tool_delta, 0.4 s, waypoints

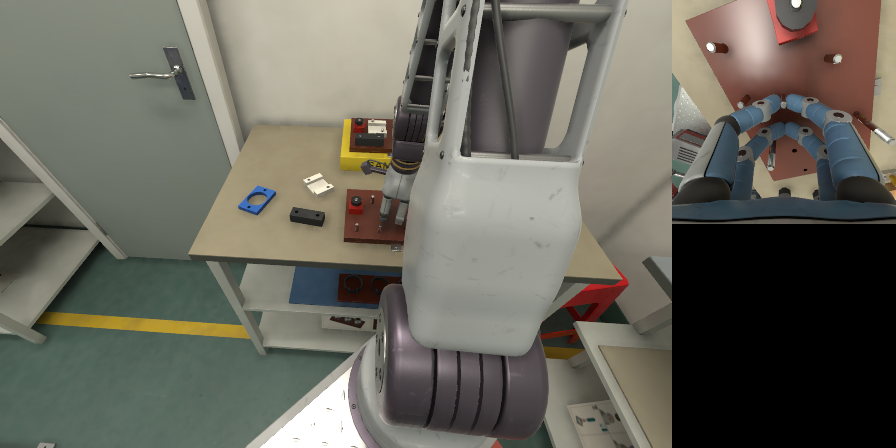R 138 504 487, -2 100 3, 32 -2 95, 3, tips 18 -10 146, 18 9 147, -18 7 146, -18 -5 146. Base. Camera 543, 0 74 67, 100 0 0

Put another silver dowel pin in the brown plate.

R500500501500500500501t500499500i500501500m500501500r500499500 B500500500
